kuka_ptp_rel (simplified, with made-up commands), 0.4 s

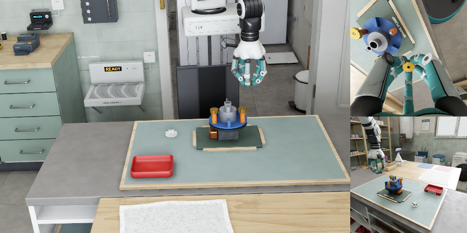R joints -11 25 116 -1 39 -79, 521 89 200, 0 -1 -100, -1 100 -1, 23, tips 0 -19 147, 18 -6 146, 11 16 146, -12 16 146, -19 -6 146. Torso joints 834. Base. Camera 2062 -191 849, -90 1 -44, 4 100 -6

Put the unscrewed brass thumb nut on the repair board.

PTP_REL {A1 -6.70, A2 6.09, A3 -2.79, A4 0.20, A5 -3.50, A6 44.94}
GRIP(7.9)
